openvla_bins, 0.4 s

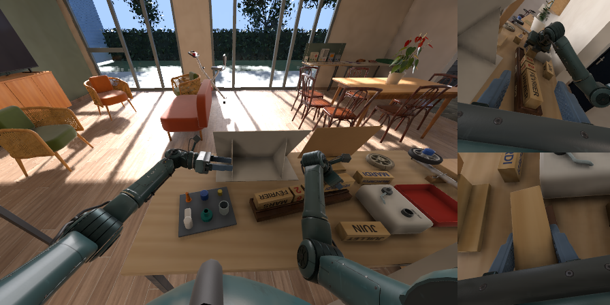R 445 123 646, 71 46 53, 21 58 -78, 48. L 1 44 592, 99 10 7, 4 30 -95, 68. Base. Camera 585, 0 -79 -61

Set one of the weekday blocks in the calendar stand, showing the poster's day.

127 126 133 128 128 128 89 128 128 128 128 128 128 157 128 128 128
